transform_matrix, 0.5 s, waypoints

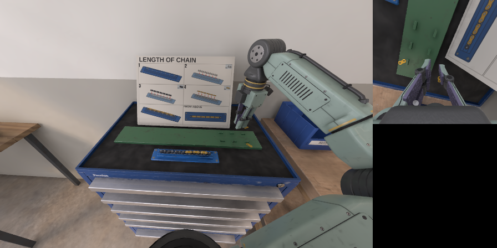R 644 -226 56, 4 2 -100, 97 25 5, 18. Base. Head -1 37. Camera 243 -2 354, 80 -2 -60, -2 -100 0
matrix: -0.255 0.966 0.043 0.644 0.967 0.254 0.021 -0.226 0.009 0.047 -0.999 0.056; gripper: 0.018
base: 0.000 0.000 0.000
head: -0.020 0.648

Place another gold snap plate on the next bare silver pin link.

matrix: -0.331 0.942 0.062 0.677 0.944 0.330 0.021 -0.281 -0.001 0.066 -0.998 0.033
head: -0.033 0.648
